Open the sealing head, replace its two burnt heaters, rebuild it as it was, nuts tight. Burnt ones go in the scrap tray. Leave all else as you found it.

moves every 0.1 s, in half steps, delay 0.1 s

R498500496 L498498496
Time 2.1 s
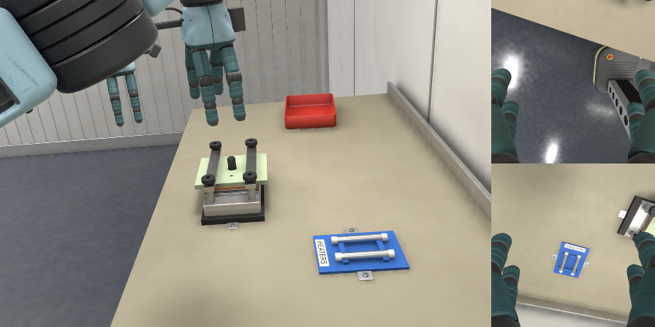C525 R483555420500600500473500596112t519434631i519566631m481566631r481434631e466513346 L428580497500600500527500404112t519566631i519434631m481434631r481566631e352527500

B500502499
B502506498
R498498498 B504512496
B505519494
L500502504 B507525491
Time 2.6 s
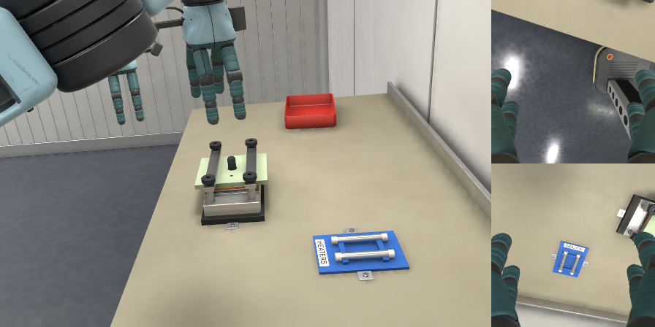C525 R483555422500600500474500597112t519434631i519566631m481566631r481434631e465513350 L430579500500600500526500403112t519566631i519434631m481434631r481566631e353527505

B509531489
B510536488
B511541486
B513545484
B515549483
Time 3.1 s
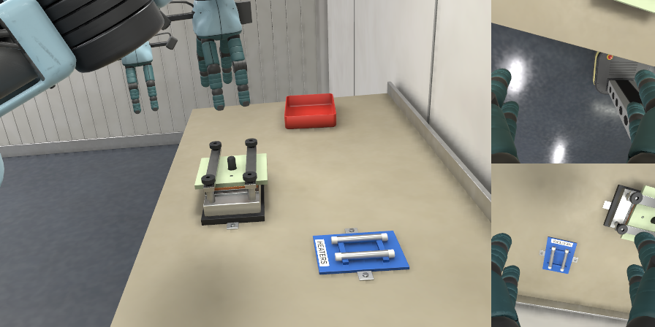C525 R485555438500600500479500598112t519434631i519566631m481566631r481434631e464513366 L436580519500600500521500402112t519566631i519434631m481434631r481566631e360527527

B516553482
B516556481
B517559480
B518560479
B518561479
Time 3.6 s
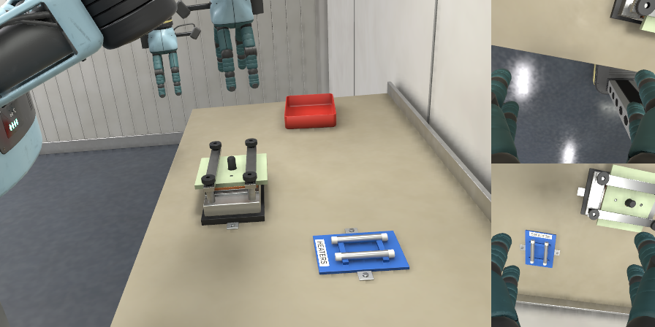C525 R491555462500600500486500599112t519434631i519566631m481566631r481434631e464513391 L447580546500600500514500401112t519566631i519434631m481434631r481566631e372527559

B518562479
B518562479
B518561479
B517559479
B517557480
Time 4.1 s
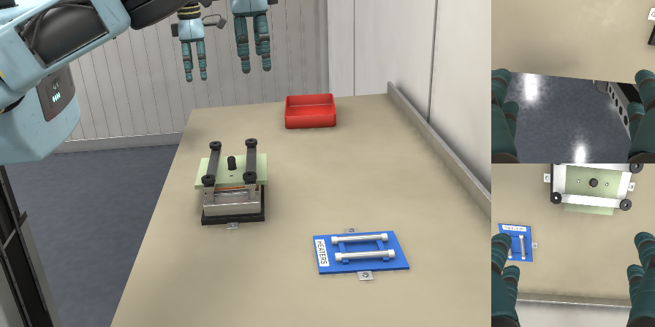C525 R499555487500600500494500600112t519434631i519566631m481566631r481434631e467513418 L462580573500600500506500400112t519566631i519434631m481434631r481566631e388527592

B516554481
B515551483
B514547484
B512543485
B511538487
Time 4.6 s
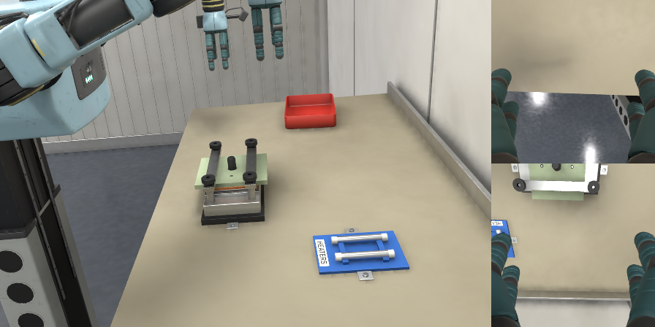C525 R506555506500600500500500600112t519434631i519566631m481566631r481434631e470513439 L475580595500600500500500400112t519566631i519434631m481434631r481566631e402527619

B509533489
B508527491
B506522492
B504516494
B502509497
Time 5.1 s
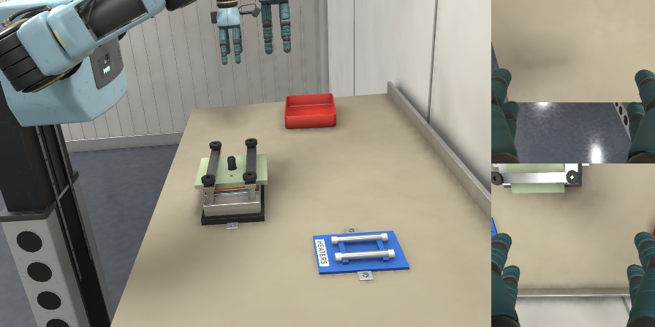C525 R511555516500600500503500600112t519434631i519566631m481566631r481434631e472513450 L483580606500600500496500400112t519566631i519434631m481434631r481566631e411527632

hold
hold
hold
hold
hold
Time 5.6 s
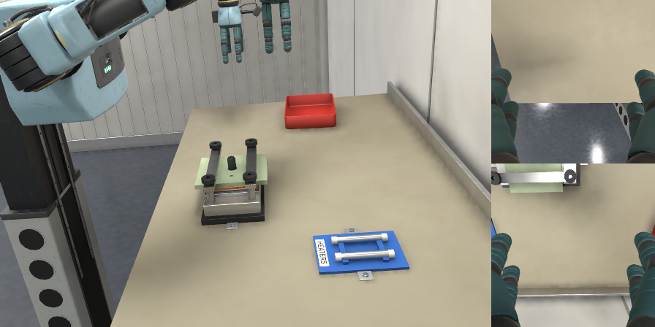C525 R511555515500600500503500600112t519434631i519566631m481566631r481434631e472513451 L483579606500600500496500400112t519566631i519434631m481434631r481566631e411527632

hold
hold
hold
hold
L498500492500504500500
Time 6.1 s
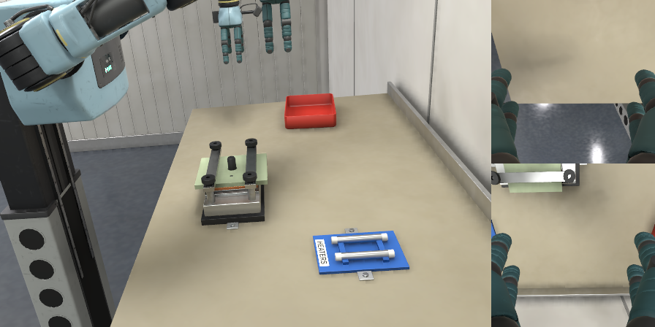C525 R511555516500600500503500600112t519434631i519566631m481566631r481434631e472513451 L483580606500600500496500400112t519566631i519434631m481434631r481566631e411527632

L501508480496516500500
L503516454490540500500e520528505
L504524418484568498500e536544505
L506526382480598493500e556554504
L504524352480624491500e576558496
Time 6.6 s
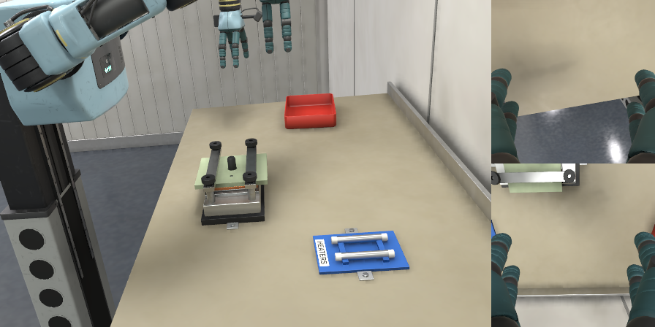C525 R511555516500600500503500600112t519434631i519566631m481566631r481434631e472513451 L484583595500600493465493406112t519566631i519434631m481434631r481566631e415533633

Re500500502 L499518332484648488500e596548489
L487510328490662484500e611532481
Re500502502 L477502337499668482500e613506471
Re500500504 L464498359507664482500e609484463
L459496389512650484500e595468461
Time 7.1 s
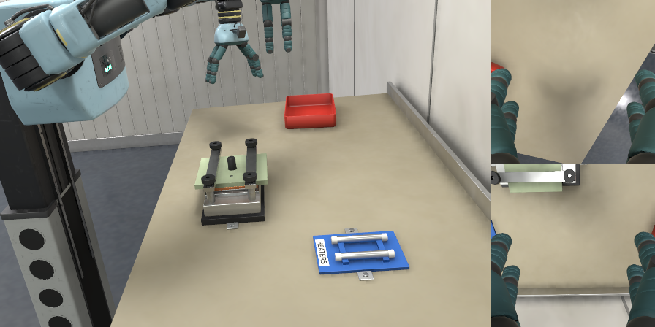C525 R511555516500600500503500600112t519434631i519566631m481566631r481434631e472513451 L482586563498599489401497487112t519566631i519434631m481434631r481566631e436539629

L460498421516628488500e577458464
L468500449516600492500e557458470
L477500471512566496500
hold
hold
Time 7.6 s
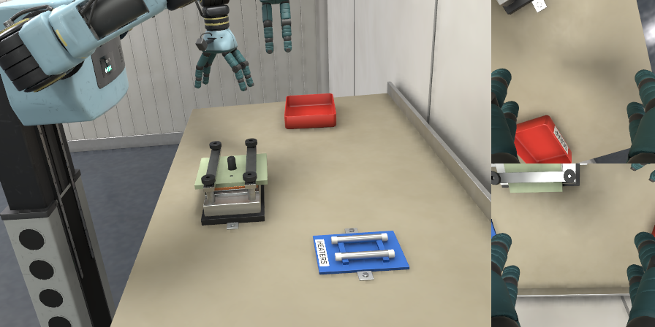C525 R511555516500600500503500600112t519434631i519566631m481566631r481434631e472513451 L476586553500600500414500550112t519566631i519434631m481434631r481566631e447532623

hold
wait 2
L498498498500500498500
hold
R494504492500510500500t500512500i500488500m500488500r500512500
R488512484500526500500
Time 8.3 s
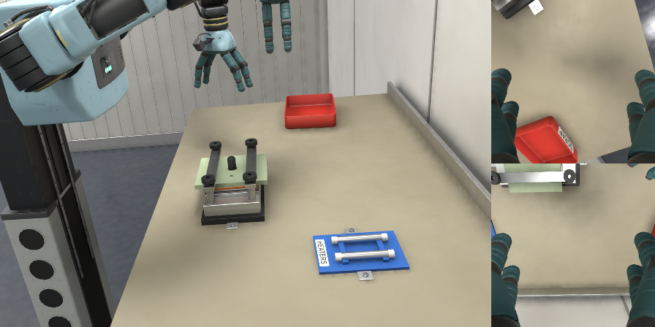C525 R511555516500600500503500600112t519434631i519566631m481566631r481434631e472513451 L476586553500600500415500552112t519566631i519434631m481434631r481566631e448532623

R483526467500554500500t500511500i500489500m500489500r500511500
R476542449500584500500t500510499i500490499m500490499r500510499
R468554433500608500500t500511500i500490500m500490500r500510500e496504418
R462562425500624500500t500511500i500489500m500489500r500511500e491502410
R458564421500632500500t500512500i500489500m500489500r500511500e485500409 L496502488500504500500t500488500i500512500m500512500r500488500
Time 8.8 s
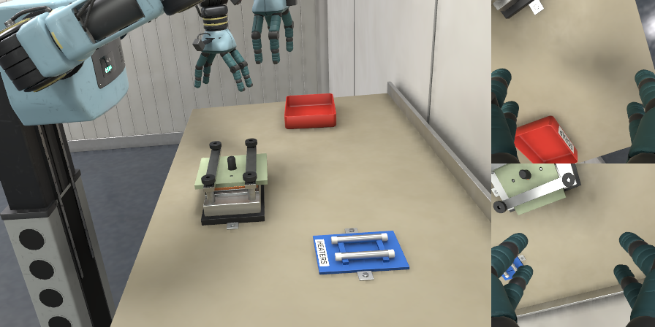C525 R507562508500600500549500587079t519454631i519548631m481548631r481452631e472514438 L476586553500600500415500552112t519566631i519434631m481434631r481566631e447532623

R458566421502636500500t500511500i500489500m500489500r500511500e483504413 L497508474500508500500
R458568419502636502500t500511500i500489500m500489500r500511500e478504417 L498516450500518500500t500489500i500511500m500511500r500489500
R460568419502636502500t500511500i500489500m500489500r500511500e474504421 L498524422502526500500t500489499i500510499m500510499r500490499
R460568419500636502500t500505500i500489500m500489500r500511500e472504427 L499532398500534500500t500489500i500511500m500511500r500489500
R460568419500638502500t500505500i500495500m500495500r500505500e470506431 L500536382500540500500t500489500i500511500m500511500r500489500
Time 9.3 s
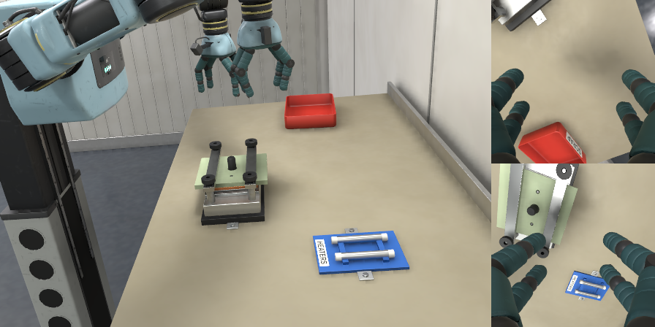C525 R500576492501600500599499512047t519470631i519533632m481533632r481467632e467514421 L476588544500600500420500560086t519550631i519448631m481448631r481552631e458531616

R458568419500638502500t500501500e468508433 L498538376500544500500t500488500i500512500m500512500r500488500
R458568421500638500500t500511498i500487497m500487497r500513497e466510435 L498538378498544498500t500488500i500511500m500512500r500489500
R458566423500636500500t500502499i500498499m500498499r500502499e464508439 L497534392498538498500t500488500i500511500m500511500r500489500
R460564425500632500500t500510497i500484496m500484496r500516496 L497528412498530498500t500489500i500512500m500512500r500488500
R464558433500618502500t500496501i500503501m500503501r500497501 L498518442498520498500t500495500i500511500m500510500r500489500
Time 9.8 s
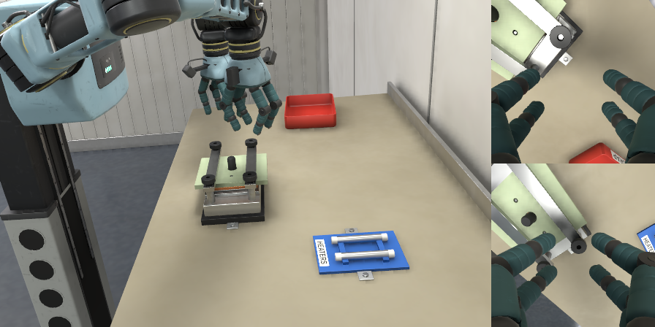C525 R492590476501600500568500426030t519477630i519524630m481524630r481476630e460516408 L477596521500600501440499580052t519532631i519464631m481464631r481536631e474533595

R472546447500596502500 L497510468498512498500t500496500i500505500m500505500r500495500
R479532465498566502500 Lt500499500
R489516482498536500500 Lt500491498i500512497m500512497r500488497
R492506494498516500500m500502500r500498500 Lt500499500i500502500m500502500r500498500
Lt500492498i500513497m500513497r500487497
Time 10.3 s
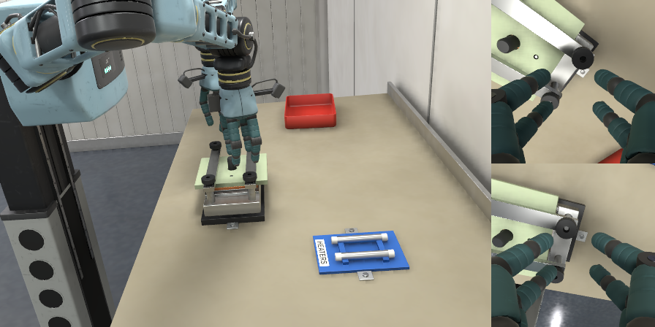C525 R488598467500600500520500402036t519474631i519526631m481526631r481474631e456518402 L476598515501600500446500584033t519524631i519475631m481475631r481525631e476534591

Lt500503501i500497501m500497501r500503501
hold
hold
hold
Lt500501500
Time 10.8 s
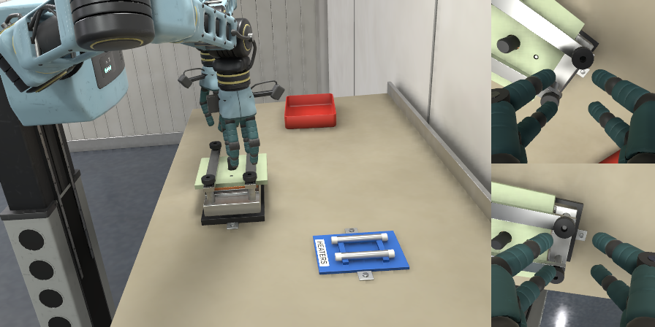C525 R487598467500600500519500402036t519474631i519526631m481526631r481474631e456518402 L476598515501600500446501584035t519526631i519474631m481474631r481526631e476534591

hold
L496498502
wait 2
R496498502
hold
R496500502500502500500 L498502500500502500500
R494514506500510500500 L498512502500516500500
R492530512500520500500 L496526502500534500500
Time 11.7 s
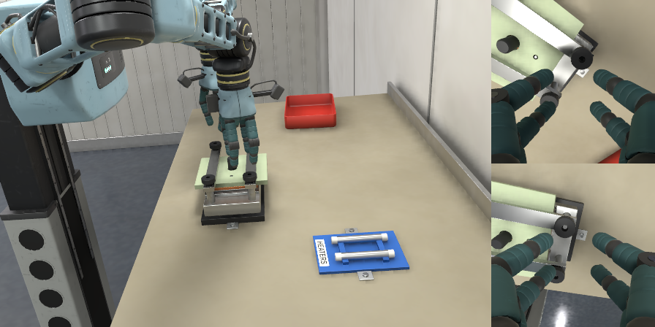C525 R487598467500600500518500402036t519474631i519526631m481526631r481474631e457518402 L476598516501600500446501584036t519526631i519474631m481474631r481526631e476534592

R487548518500528500500 L494546502500556500500
R487558520500532500500e525514523 L492558502500570500500
R490556516502526498500 L492562502500560500500
R492550510502516498500t500505500i500495500m500495500r500505500 L494554502500540500500t500495500i500505500m500505500r500495500
R494532504 L494536502
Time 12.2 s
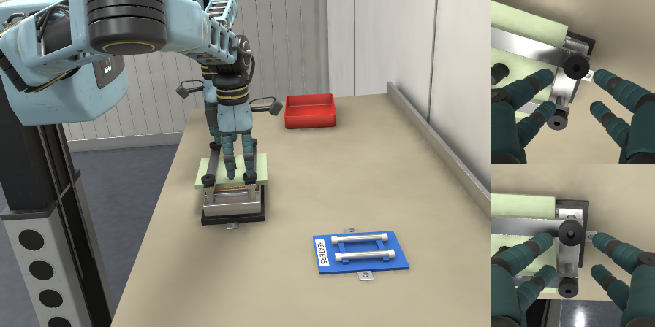C525 R486607470500600500501500400036t519474631i519526631m481526631r481474631e461521406 L475608516500600500480500598036t519526631i519474631m481474631r481526631e476539591

R496518502t500505500i500495500m500495500r500505500 Lt500495500i500505500m500505500r500495500
R498506500500502500500t500505500i500495500m500495500r500505500 Lt500495500i500505500m500505500r500495500
Rt500505500i500498500m500495500r500505500 Lt500497499i500504499m500504499r500496499
Rt500505498i500492497m500493498r500507498 Lt500488496i500519493m500518493r500482493
Rt500515494i500476490m500479491r500521491 Lt500479490i500533483m500531484r500469484
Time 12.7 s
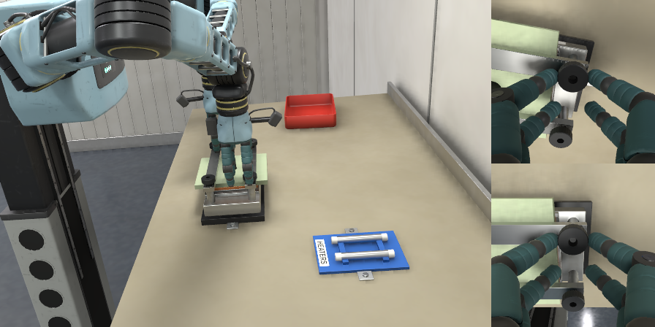C525 R485611471500600500498500400026t519480632i519521632m481519631r481481631e461522406 L475611516500600500486500599025t519520631i519479631m481481631r481519631e476540591

Rt500524488i500463480m500468482r500532482 L500500500t500475487i500539477m500534479r500466479
R498498500500492500500t500526487i500461477m500469480r500531480 L498500502500492500500m500523485r500477485
R500498492500450500500t500527486i500460476m500477485r500523485 L496498508500452500500t500474487i500540476m500523485r500477485
R504498484500402500500t500526488i500461477m500479487r500522487e492502490 L494498514500404500500t500475488
R509498480500366498500r500521487e490502488 L487498518500366500500
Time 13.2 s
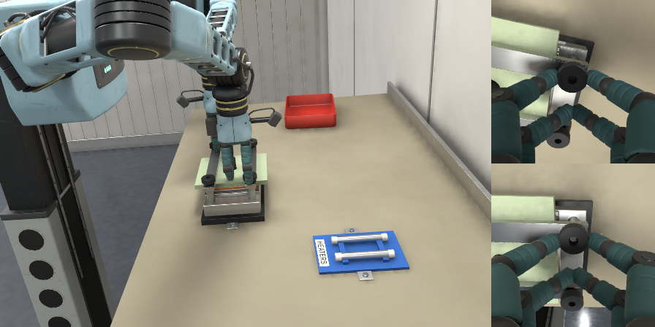C525 R485611470500600500511500401021t518482630i519519631m481505625r481495625e461523405 L475611517500600500473500596021t519518630i519481631m481495625r481505625e476541592

R513498480500348498500e490502488 L483498518500348500500
R517498482500342498500t500525489i500462478e492504490 L480498515500342500500e492508514
R520498487500338500500t500524489i500463479m500480487r500520487e498506496 L478498511500340500500
R524498493500338500500i500463480m500481488r500519488e502506500 L476498507500340500500
R526498497500338500500t501523490i500464481m500481489r500518489e506508504 L474498501500340500500
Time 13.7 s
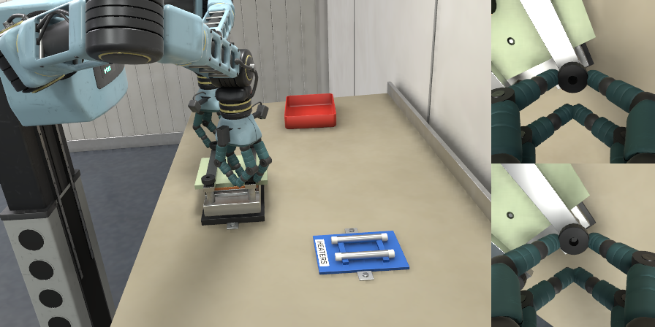C525 R488611466500600500591500459022t518482630i519520631m481505626r481495626e460523403 L471611520501600500403501526021t518518630i519481631m481495626r481505626e474543595

R526498505500338500500m500482489e510510508 L474498495500340500500
R524498511500338500500t501522490i500465481r500517489e512504512 L476498491500340500500
R522498517500338500500e514506514 L480498487500340500500
R517498521500338500500t500522491i500466482m500483490r500516490e515504518 L483498481498340500500i500539477m500522486r500478486
R513498522500338500500e515506518 L489498480498340500500
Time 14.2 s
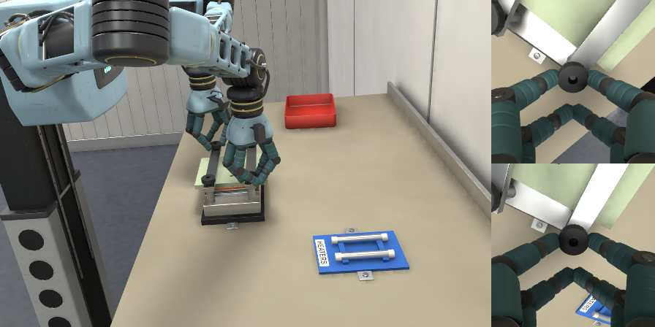C525 R493611467500600500577500563022t519482630i519520631m481505626r481495626e462524405 L467611518500600501433501425021t518518630i519481631m481495626r481505626e475547593

R509498526500338500500e515506518 L493500478500340500500
R503498528500338500500t500521491i500466483r500516491e514510514 L499498476500340500500
R497498528500338500500i500467483m500484491e514508516 L503498476500340500500t500476489i500538478m500521486r500479486
R491498528500338500500r500515491e512506514 L509498478500340498500
R485498526500340500500e510500514 L513500482500340498500t500477490i500537479m500520487r500480487
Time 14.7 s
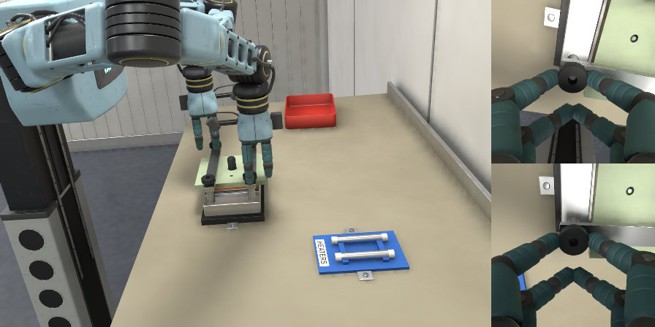C525 R495611472500600500477500597022t519482630i519519631m481505626r481495626e464526409 L466611513499600500537501407021t518518630i519481631m481495626r481505626e476552588

R479498521500340500500t499520492i500468484m500485492r500515492 L516500484500340498500
R475498517500340500500 L520498489500340500500i500536480m500520488r500480488
R474498511500340500500e500504498 L522498495500340500500t501478490m500519488r500481488
R472498507500340500500t500520492i500469485m500486492r500514492e498502496 L524498499500340500500
R472498501500338500500t500519492i500470485r500513492e494500490 L522500505500340498500
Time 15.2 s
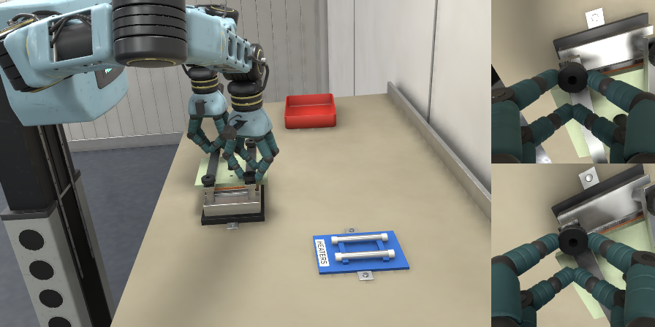C525 R491611475500600500403500523022t518481630i519519631m481506626r481495626e465526409 L470611510499600500600501491021t518518630i519481631m481495626r481505626e475557587

R472498495500338500500t500519493i500471486m500487493r500512493e492500488 L522498511500340498500t500479491i500535481m500518489r500482489
R474498489500340500500t500518493i500471487m500488494e490498488 L518498517500340498500
R478498485500348500500t500514495i500478491m500491495r500509495 L515498518500348500500t500484494i500527487m500514492r500486492
R484498488500390500500t500505499i500492498m500497499r500503499 L510500514500390500500t500494499i500510497m500505498r500495498
R490498494500436500500t500499500i500501500m500501500r500499500 L504500510500436500500t500501500i500499500m500499500r500501500
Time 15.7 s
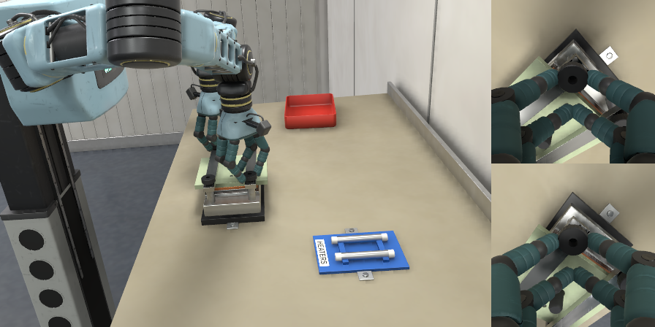C525 R487610474500600500435500424022t519481631i519520631m481506627r481495626e463526407 L474611513500600499555501584022t518518630i519481631m481495626r481505626e472561590

Rt500497500i500503500m500503500r500497500 Lt500503500i500497500m500497500r500503500
Rt500495500i500505500m500505500r500495500 Lt500505500i500495500m500495500r500505500
Rt500492500i500508500m500514503r500486503 Lt500508500i500493500m500486503r500514503
Rt500495500i500506500m500515503r500485503 L498498500m500485504r500515504
Rt500498500i500502500m500514503r500486503 Lt500503500i500498500m500486503r500514503
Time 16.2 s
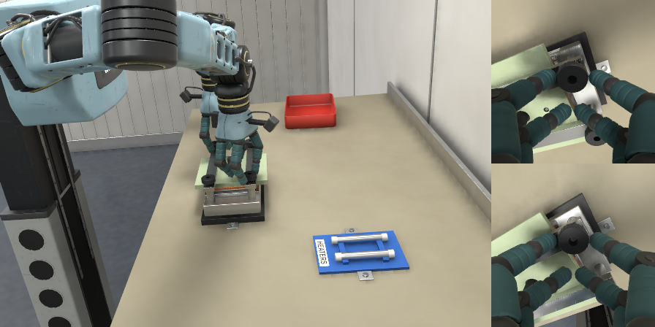C525 R486610473500600500450500413036t519474631i519526631m481514628r481486628e463526406 L475611514500600499538501592035t518525630i519474631m481486628r481514628e472562590

Rm500509502r500491502 Lm500491502r500509502
Lt500499501
R500500500500508500500m500503501r500497501 L498500500500508500500m500497501r500503501
R504500506500550500500 L494500494500550500500
R510500512500598500500 L488500488500598500500
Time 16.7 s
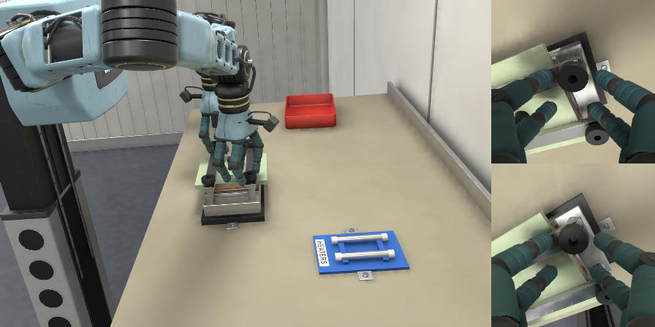C525 R486610473500600500448500415037t519473631i519527631m481526631r481475631e463527406 L475611513500600499541501591037t518527631i519473631m481475631r481525631e472561590

R514498514500634500500r500499500e512498516 L482498483500634500500m500499500r500501500
R518498513500652500500e511496518 L478500485500650500500
R522498507500658500500e510496516 L476498491500656500500
R522498503500660500500e508498512 L472500495500658500500
R524498497500660500500e506498510 L472498501500660500500
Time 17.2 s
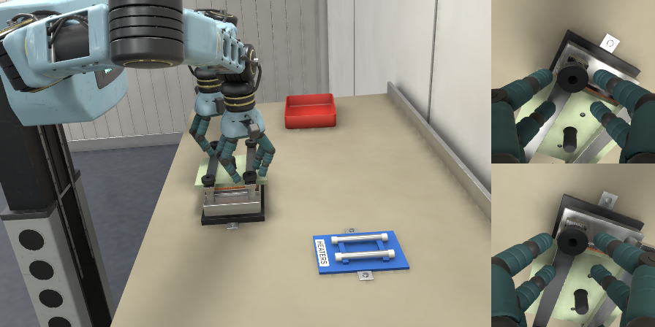C525 R490610475500600500400500491037t519473631i519527631m481526631r481474631e465526409 L472611511499600500597501523037t518527631i519473631m481474631r481526631e475557587

R522500493500660500500 L472500505500660500500
R518500487500660500500 L476498511500660500500
R515500482500660500500e496498496 L480498515500660500500
R511498480500660500500e494494494 L483498520500660500500
R507498478500660500500e492496490 L487500524500658500500
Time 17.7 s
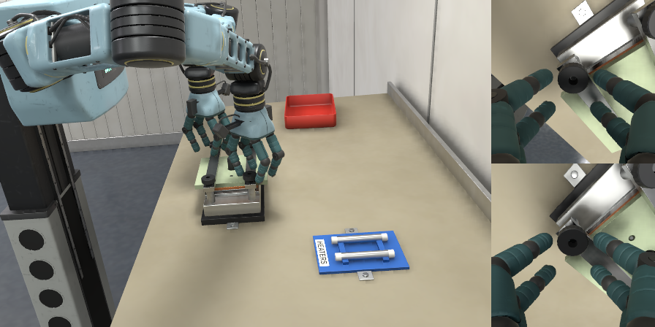C525 R494611473500600500447500585037t519473631i519527631m481526631r481474631e464526409 L467611512500600500564501423037t518527631i519473631m481474631r481526631e476553588

R501498476500660500500e490496488 L491500526500658500500
R495500476500660500500e487496482 L495500526500660500500
R489500476500660500500e486494484 L501500524500660500500
R485498478500660500500e486492486 L507498522500660500500
R480498483500660500500 L513498520500660500500
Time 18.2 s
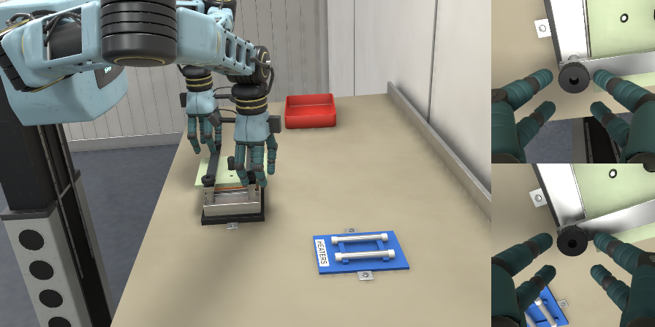C525 R494611468500600500553500585037t519473631i519527631m481526631r481474631e462524405 L466611517500600500460500408037t518527631i519473631m481474631r481526631e475547592

R476498487500660502500 L517498519500660500500
R474500493500662502500e490494490 L520500513500660500500
R472500497500662500500 L522500509500658500500
R474498503500660500500 L524500501500658500500
R474498509500660500500e500494502 L524498497500660500500
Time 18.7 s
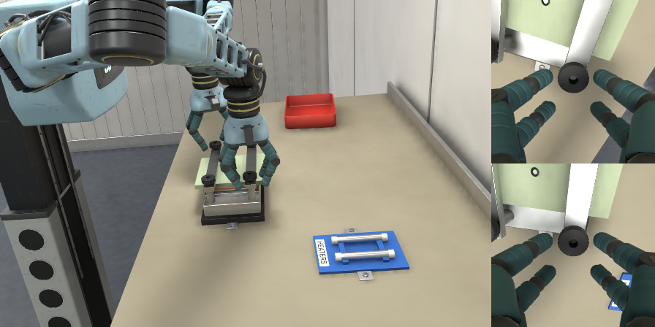C525 R490610466500600500600500490037t519473631i519527631m481526631r481474631e459523403 L470611520500600500400500494037t518527631i519473631m481474631r481526631e474543595

R478498513500660500500e504494506 L520498491500660500500
R479500517500660500500t500505500i500495500m500495500r500505500e508492512 L518498487500660500500t500494500i500505500m500505500r500495500
R483500522500660500500e512494516 L515500482500660498500
R487500522500652500500t500505500i500495500m500495500e513492520 L511500480500652498500t500494500i500505500r500495500
R491498518500612500500t500505500i500495500m500495500r500505500e510496512 L506500486500612500500t500495500i500505500m500505500r500495500
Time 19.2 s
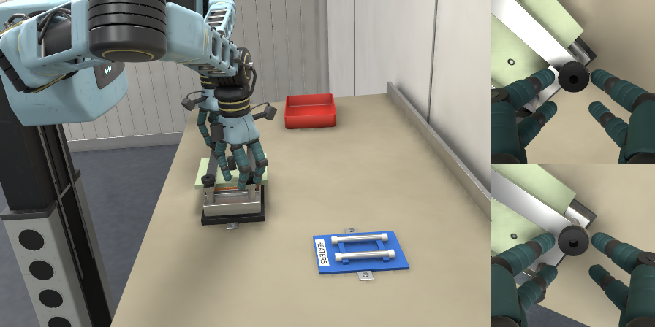C525 R486610469500600500536500407030t519477631i519523631m481523631r481477631e461522405 L474611517500600500450500586029t518522631i519477631m481477631r481523631e476541592

R496498510500564500500t500505500i500495500m500495500r500505500 L502498492t500499500i500505500m500505500r500495500
Rt500504499i500493498m500494498r500506498 L500498496500526500500t500495498i500507498m500506498r500494498
Rt500513495i500477491m500480492r500520492 Lt500485494i500522491m500520492r500480492
Rt500522489i500464480m500468482r500532482 Lt500475488i500535481m500532482r500468482
Rt500525487i500461477m500468480r500532480 Lt500473486i500538477m500532480r500468480
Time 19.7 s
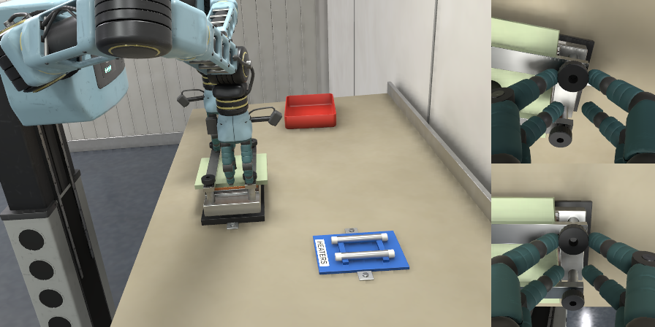C525 R485610471500600500499500400023t519481631i519520631m481510628r481490628e461522406 L475611516500600500485500599022t518519631i519480631m481490628r481510628e476540591

Rt500526487i500461477m500477485r500523485 Lt500473487i500538478m500522486r500478486
Rt500525489i500462478m500479487r500521487 Lt500474488i500537479m500520488r500480488
Rt500524489 Lt500475489i500536480r500481488
Ri500463479r500520488 Lt500476489i500535481m500519489r500481489
Rt500523490i500464480m500480488 L498496498m500518489r500482489
Rt500522490i500465481m500481489r500519489 Lt500477490i500533482m500517490r500483490
Rt500522491i500465482m500482490r500518490 Lt500478491i500532484m500516491r500484491
Rt500521491i500466483m500483490r500517490 Lm500515491
Rt500520492i500468484m500484491r500516491 Lt500479491i500531485m500515492r500485492
Rt500519493i500469485m500486492r500514492 Lt500479492i500529486m500514493r500486493
R498498494500474500500t500517493i500471487m500488493r500512493 L496496504500474500500t500481492i500528487m500512493r500488493
R500498488500428500500t500517494i500472488m500488494r500511494 L494496510500426500500t500481493i500527488m500511494r500489494
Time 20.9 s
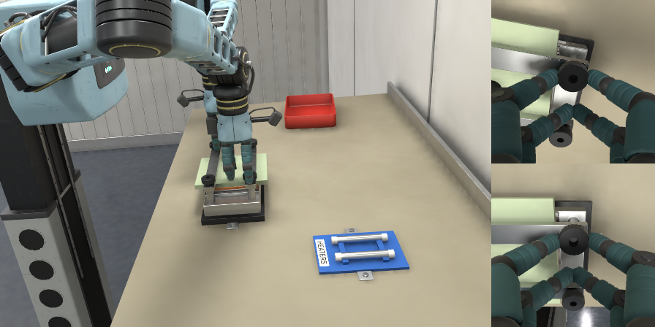C525 R485610471500600500501500400022t518482630i519519631m481505627r481494626e461522406 L475611516500600500483500599021t519519631i519481631m481494626r481505626e476540591

R503498480500382500500t500516494i500473488m500489494r500510495e490506486 L490496516500382500500t500482493i500525489m500509495r500490495
R507498478500356500500i500474489m500490495e488502484 L483498518500356500500t500483494i500524490m500508496r500491496
R513498478502344500500t500515494i500475489m500491495r500509495e490502488 L480498515500344500500t500484494i500523490r500492496e492506516
R517498482502340500500t500515495i500476490r500509496e494504492 L476498513500340500500i500522491m500507496r500493496
R520498487500340498500t500514495m500492496r500508496e498506496 L474498507500340500500t500485495i500521492m500506497r500494497
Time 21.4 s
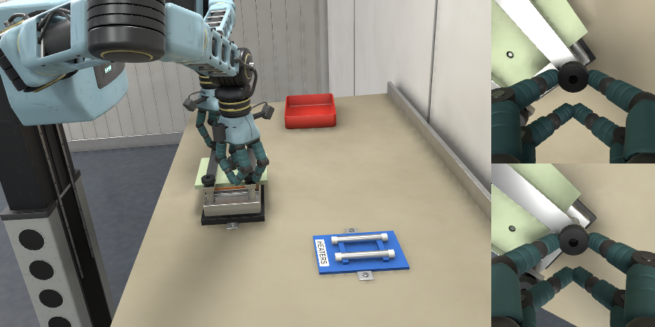C525 R487610467499600500580501440022t518482630i519520631m481505627r481494627e459523403 L473611519501600500411500546022t518519631i519481631m481494627r481506627e475542594

R522498493500340498500e502508500 L474496503500340500500
R524498499500340498500i499477490m500493496r500507496e506508504 L474496497500340500500m500506497
R524498505500338500500i499478491r500507497e510508508 L474498491498338500500r500495497
R522498511500338500500t500513495m500493497e514506514 L476498485498338500500t501486495i500519492m500504498r500495498
R520498515500338500500i499478491e515504518 L481498481500338500500t501487496i500518493r500496499
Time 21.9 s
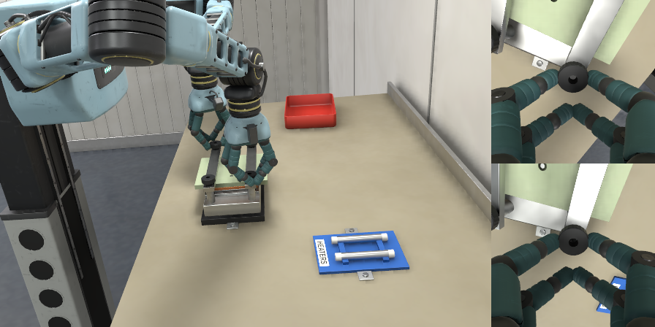C525 R492610466500600500589500545022t518481631i519520631m481506627r481494627e460524404 L468611519500600501419500442022t518519631i519481631m481494627r481506627e474545594

R515498518500340500500 L485498480500340500500t501488496m500502499r500497499
R509498522500340500500 L491498476500340500500i500517493
R505498526500340500500e515506518 L495498476500340500500t500489497i500516494m500501500r500499499
R499498526500338500500e515504520 L501498474500340498500i500515495m500501500
R493498526500338500500e513502518 L507498476500340498500t500490497
